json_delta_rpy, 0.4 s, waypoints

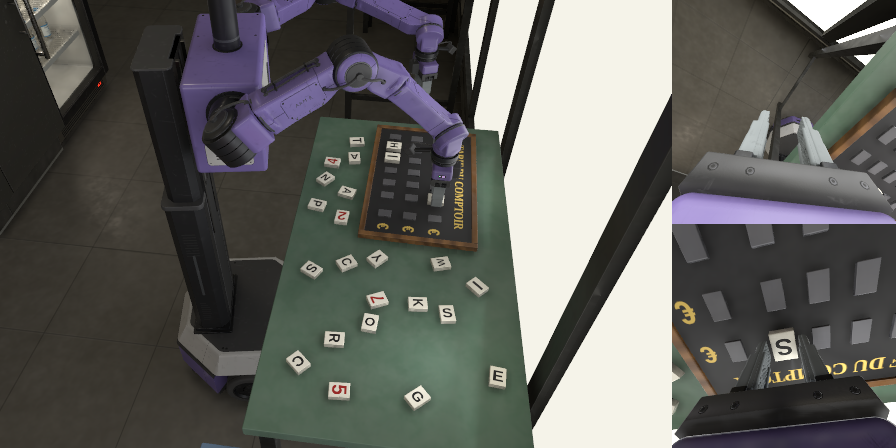R 564 -124 855, 0 0 -100, 20 98 -1, 41. L 588 324 883, 0 0 -100, 20 -98 0, 41. Base. Camera 236 -1225 1896, 4 70 -72, 100 -5 1

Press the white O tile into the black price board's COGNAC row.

{"right": {"position": {"x": -13.2, "y": -23.3, "z": 22.5}, "rotation": {"roll": 0.5, "pitch": -0.2, "yaw": 5.4}}, "left": {"position": {"x": -0.3, "y": 0.0, "z": -0.1}, "rotation": {"roll": -0.1, "pitch": 0.3, "yaw": -0.1}}, "base": {"forward": 0.0, "left": 0.0, "turn_left": -0.1}}
